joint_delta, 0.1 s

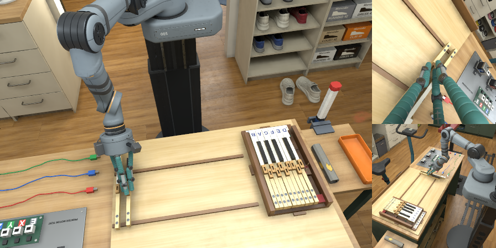R joints 52 -33 73 116 -3 -50 99, 595 -219 63, 57 -1 -82, 82 0 57, 15. Torso joints 961. Camera 1039 -20 893, -64 3 -77, 13 99 -7

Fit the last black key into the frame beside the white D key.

R500499493506500501500496
